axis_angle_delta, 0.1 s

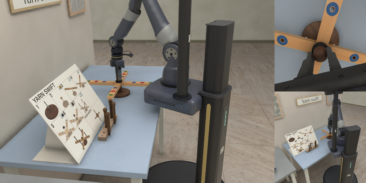R 438 35 110, 0 0 -100, -86 52 0, 31. Base. Camera -588 1196 670, 56 -73 -39, -80 -59 -4

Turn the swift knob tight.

position: 0.0 0.0 0.0; rotation: 0.00 -0.01 -1.00 26.6; gripper: 2.3
base: 0.0 0.0 0.0
